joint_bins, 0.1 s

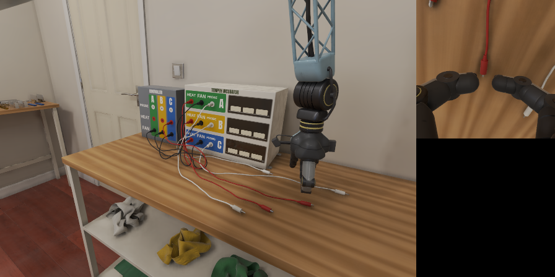R joints 21 72 -6 92 6 15 -40, 659 -298 884, 0 -7 -100, 98 21 -1, 16, tips 0 -21 158, 30 125 157, 0 18 160, -30 123 158. Torso joints 836. Camera 39 -326 1222, 81 49 -33, 53 -85 3

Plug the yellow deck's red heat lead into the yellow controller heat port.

128 128 128 128 127 128 128 26 128 128 128 128 128 128 128 128 128 128 128 128 128
